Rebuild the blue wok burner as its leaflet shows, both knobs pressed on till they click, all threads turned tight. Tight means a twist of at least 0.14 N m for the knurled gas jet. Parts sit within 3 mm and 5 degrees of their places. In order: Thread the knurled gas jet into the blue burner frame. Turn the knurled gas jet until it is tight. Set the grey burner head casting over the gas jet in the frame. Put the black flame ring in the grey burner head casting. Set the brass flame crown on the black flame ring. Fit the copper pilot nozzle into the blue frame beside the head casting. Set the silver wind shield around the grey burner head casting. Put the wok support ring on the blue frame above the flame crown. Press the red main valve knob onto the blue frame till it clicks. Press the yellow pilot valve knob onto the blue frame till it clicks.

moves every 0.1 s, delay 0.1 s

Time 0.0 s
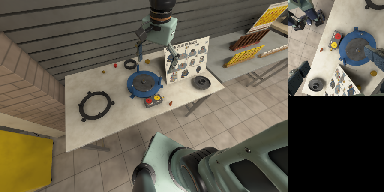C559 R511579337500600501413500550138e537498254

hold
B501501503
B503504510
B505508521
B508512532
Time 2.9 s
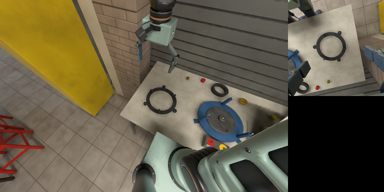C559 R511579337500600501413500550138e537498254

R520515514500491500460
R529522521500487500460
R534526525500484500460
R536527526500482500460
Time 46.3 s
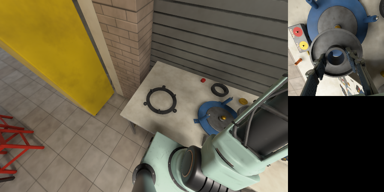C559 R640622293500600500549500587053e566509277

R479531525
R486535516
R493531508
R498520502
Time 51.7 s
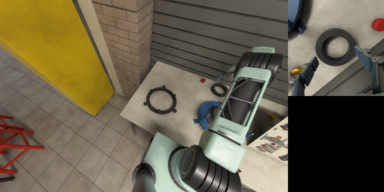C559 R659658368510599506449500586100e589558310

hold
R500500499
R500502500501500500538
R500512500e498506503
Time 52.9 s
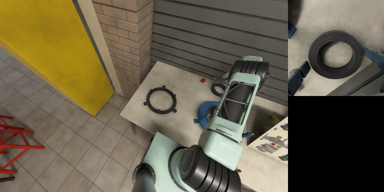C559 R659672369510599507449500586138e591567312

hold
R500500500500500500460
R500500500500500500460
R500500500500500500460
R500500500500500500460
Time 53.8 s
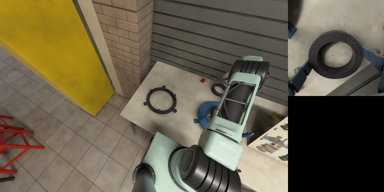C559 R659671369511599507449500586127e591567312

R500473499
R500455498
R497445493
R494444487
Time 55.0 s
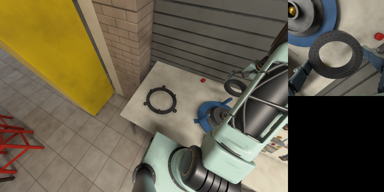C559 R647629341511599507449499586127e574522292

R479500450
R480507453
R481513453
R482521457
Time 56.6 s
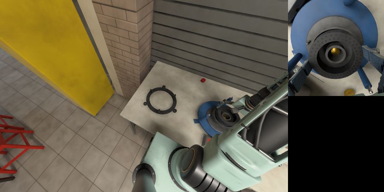C559 R632651303510599506449500586127e574513279

R499507500
R499504500
hold
hold
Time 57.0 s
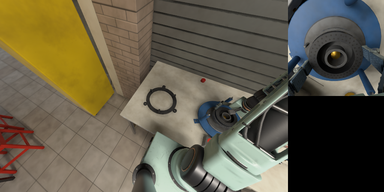C559 R632655303511599506449500586127e576515281

R500500500500500500511
hold
hold
hold
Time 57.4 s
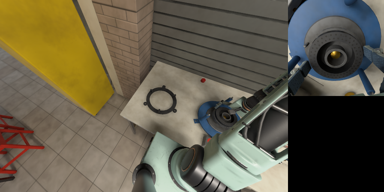C559 R632655304511599507449500586138e576515281

hold
hold
R501487500
R504474502
R515469509501500499500
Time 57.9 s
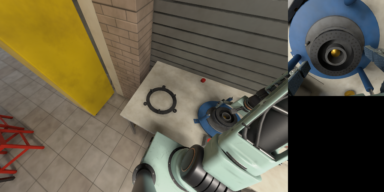C559 R632651304511599507449500586138e575514280

R528469517
R536473521
R540478524
R543483525500500499500
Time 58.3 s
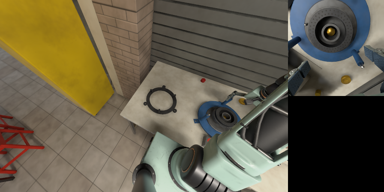C559 R645638311511599507449499586138e574513280

R544488526
R544494526501500499500e522525518
R545500527
R545507527501500498500
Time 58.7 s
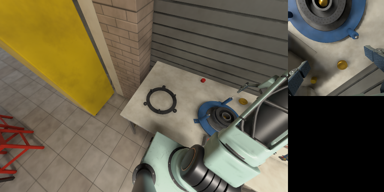C559 R664634322512599507449500586138e583522287

R544513526
R542519525501500498500
R541524525
R536530522502500498500
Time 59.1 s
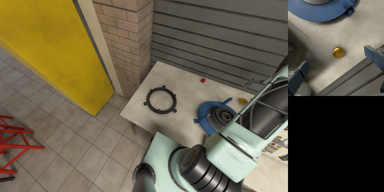C559 R683640333513599507449501586138e597540293

R530534518
R520532512
R510527507
R504515503
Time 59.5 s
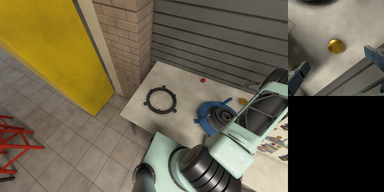C559 R693654340513599508449500586138e608562294

R502505501
hold
hold
R499510500501500499460
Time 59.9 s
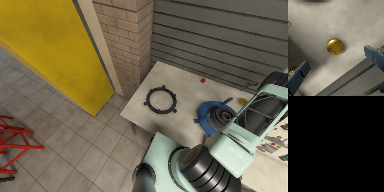C559 R694656340514599509449500586138e609566295

R498520500501499499460
R499522500500499499460
R500519500500500499460
R500514500500500500465
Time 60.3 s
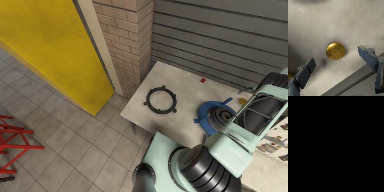C559 R694664340516598509448500586108e609567295

R499511500
R500505500
hold
hold
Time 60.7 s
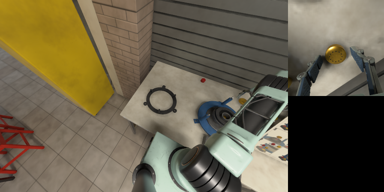C559 R694668340515598509448500586080e610570295

R501500500
hold
hold
R500500499500500500460
R500500500500500500460
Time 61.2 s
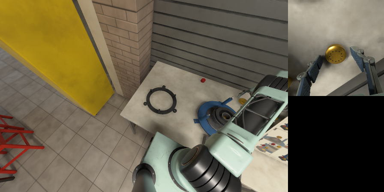C559 R694668340515598509448500586080e610570295

R500500500500500500460
R500500500500500500460
R500500500500500500460
R500500500500500500490
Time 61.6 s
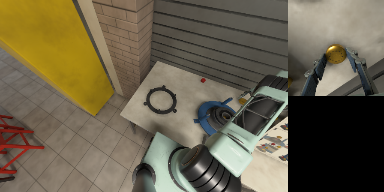C559 R694668340515598509448500586055e610570295

R500500500500500500490
R500500500500500500490
R499498500
R498488499
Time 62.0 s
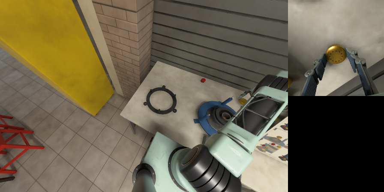C559 R694668340515598509448500586054e610570295

R495474497
R486463492
R476459486
R468459482
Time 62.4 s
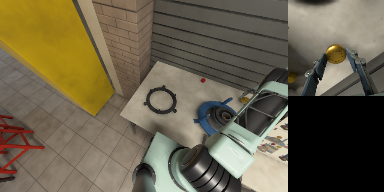C559 R691659338516598510448500585054e606559295

R465462479e468448495
R465465478e468453492
R464468478
R462471477
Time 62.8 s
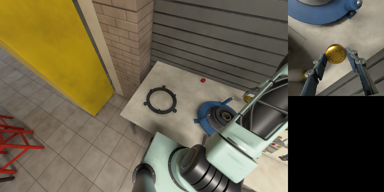C559 R676642330516598510448500585054e593535292

R459475476
R457480475499501501500
R455486473
R455493473
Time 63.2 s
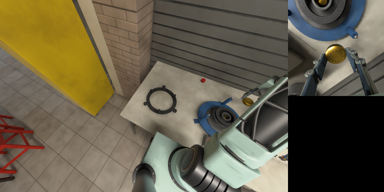C559 R658632319516598510449500586054e578517284

R455499473
R458509474
R462518477
R475524485
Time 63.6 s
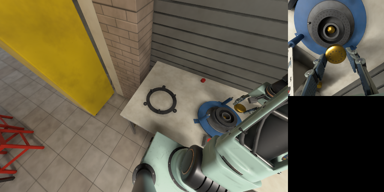C559 R639632308516598510449500586054e566507274

R487525492
R496516497
R499504499500500500500
hold
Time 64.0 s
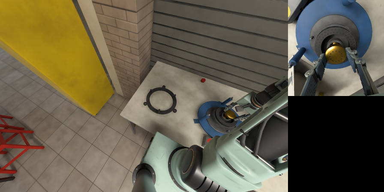C559 R632641303515598509449500586054e567508274

hold
R500506500
R499511500
R499511500
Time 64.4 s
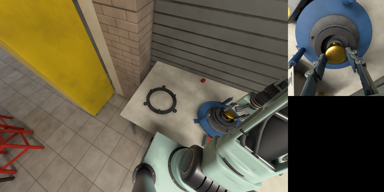C559 R632642303515598509449500586054e568508274

R500508500
R500506499
R500505500
R499503500
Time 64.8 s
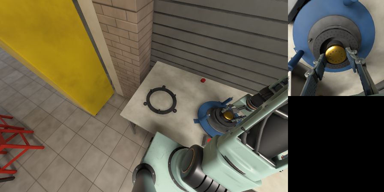C559 R631646303515598509449500586054e570509276

R500501500
hold
hold
R500502500500500500513
hold
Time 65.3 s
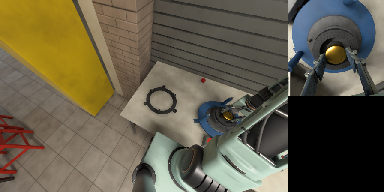C559 R632647303515598509449500586055e571510276

R500501500
hold
hold
hold
R500487498
